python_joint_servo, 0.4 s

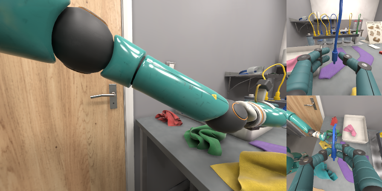R joints 122 108 -87 83 -44 85 -131, 434 -428 432, 45 54 -71, 77 -64 0, 6, tips 0 -14 144, 12 9 146, -12 11 146. L joints 97 10 -101 68 -46 -29 -127, 551 -297 157, 50 -86 -6, -86 -50 -8, 21, tips 0 19 145, 12 -20 146, -12 -19 146. Torso joints 479. Base. Camera 198 22 244, 96 24 -14, 24 -97 0
right.servo_j([2.136, 1.889, -1.515, 1.454, -0.760, 1.475, -2.289])
right.gripper.move(0.006)
right.move_thumb(0.000, -0.014, 0.144)
right.move_index(0.012, 0.009, 0.146)
right.move_middle(-0.012, 0.011, 0.146)
left.servo_j([1.698, 0.166, -1.766, 1.185, -0.803, -0.502, -2.218])
left.gripper.move(0.021)
left.move_thumb(0.000, 0.019, 0.145)
left.move_index(0.012, -0.020, 0.146)
left.move_middle(-0.012, -0.019, 0.146)
torso.move(0.479)
base.move(0.000, 0.000, 0.000)

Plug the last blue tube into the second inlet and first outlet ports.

right.gripper.move(0.000)
right.move_thumb(0.000, 0.012, 0.130)
right.move_index(0.012, -0.011, 0.136)
right.move_middle(-0.012, -0.010, 0.136)
left.servo_j([1.698, 0.168, -1.766, 1.188, -0.802, -0.502, -2.218])
left.gripper.move(0.011)
left.move_thumb(0.000, 0.013, 0.145)
left.move_index(0.012, -0.013, 0.146)
left.move_middle(-0.012, -0.013, 0.147)
